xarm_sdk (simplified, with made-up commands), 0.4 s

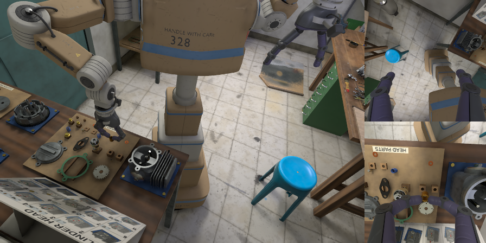R 315 -318 101, 0 0 -100, 45 90 0, 10, tips 0 -14 130, 0 13 131. L 346 220 485, 0 0 -100, 0 -100 0, 126, tips 0 75 146, 0 -74 147. Base. Camera 841 -165 790, -66 14 -74, 9 99 10
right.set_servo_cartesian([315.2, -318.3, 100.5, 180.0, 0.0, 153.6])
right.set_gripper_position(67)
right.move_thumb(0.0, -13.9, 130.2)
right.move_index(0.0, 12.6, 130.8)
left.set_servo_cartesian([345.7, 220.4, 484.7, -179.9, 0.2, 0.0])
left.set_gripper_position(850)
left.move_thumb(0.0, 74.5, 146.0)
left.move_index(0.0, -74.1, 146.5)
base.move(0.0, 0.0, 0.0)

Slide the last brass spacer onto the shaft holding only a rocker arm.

right.set_servo_cartesian([380.4, -241.1, 122.6, 179.9, 0.0, 153.6])
right.set_gripper_position(0)
right.move_thumb(0.0, -5.9, 125.2)
right.move_index(0.0, 0.8, 124.5)
left.set_servo_cartesian([345.1, 220.1, 485.2, -179.9, 0.2, 0.0])
